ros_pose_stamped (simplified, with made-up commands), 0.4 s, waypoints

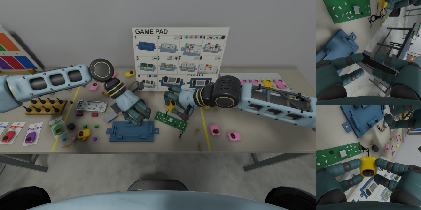R 423 -45 877, 30 63 -72, 36 62 69, 22, tips 19 -19 107, 19 19 107, -19 18 107, -19 -18 106. L 338 49 882, -45 -56 -70, -44 -54 72, 18, tips 19 17 109, 19 -17 109, -19 -16 109, -19 16 109. Base. Head 0 56. Camera 124 1 1321, 56 0 -83, 0 -100 0
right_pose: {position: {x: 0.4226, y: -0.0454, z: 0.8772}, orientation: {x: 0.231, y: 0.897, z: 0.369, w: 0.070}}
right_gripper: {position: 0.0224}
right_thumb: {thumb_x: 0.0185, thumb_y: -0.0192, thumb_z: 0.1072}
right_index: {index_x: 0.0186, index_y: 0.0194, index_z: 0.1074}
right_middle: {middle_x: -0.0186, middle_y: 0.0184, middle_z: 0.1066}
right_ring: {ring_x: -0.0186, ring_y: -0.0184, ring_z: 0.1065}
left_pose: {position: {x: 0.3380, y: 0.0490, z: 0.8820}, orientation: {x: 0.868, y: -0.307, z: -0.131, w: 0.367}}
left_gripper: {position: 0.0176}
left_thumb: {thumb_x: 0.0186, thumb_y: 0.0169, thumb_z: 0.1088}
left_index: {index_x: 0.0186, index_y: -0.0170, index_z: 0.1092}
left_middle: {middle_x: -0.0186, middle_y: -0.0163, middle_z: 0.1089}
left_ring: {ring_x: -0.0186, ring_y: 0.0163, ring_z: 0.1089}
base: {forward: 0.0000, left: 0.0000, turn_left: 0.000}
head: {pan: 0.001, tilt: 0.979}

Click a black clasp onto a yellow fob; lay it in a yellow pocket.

right_pose: {position: {x: 0.4464, y: -0.1695, z: 0.8768}, orientation: {x: 0.526, y: 0.802, z: 0.280, w: -0.038}}
right_gripper: {position: 0.0074}
right_thumb: {thumb_x: 0.0185, thumb_y: -0.0111, thumb_z: 0.1021}
right_index: {index_x: 0.0186, index_y: 0.0045, index_z: 0.0983}
right_middle: {middle_x: -0.0186, middle_y: 0.0034, middle_z: 0.0956}
right_ring: {ring_x: -0.0186, ring_y: -0.0025, ring_z: 0.0926}
left_pose: {position: {x: 0.3710, y: 0.0580, z: 0.8821}, orientation: {x: 0.738, y: -0.597, z: -0.020, w: 0.315}}
left_gripper: {position: 0.0175}
left_thumb: {thumb_x: 0.0186, thumb_y: 0.0168, thumb_z: 0.1089}
left_index: {index_x: 0.0186, index_y: -0.0168, index_z: 0.1091}
left_middle: {middle_x: -0.0186, middle_y: -0.0159, middle_z: 0.1090}
left_ring: {ring_x: -0.0186, ring_y: 0.0159, ring_z: 0.1090}
base: {forward: -0.0002, left: 0.0002, turn_left: 0.000}
head: {pan: -0.001, tilt: 0.977}
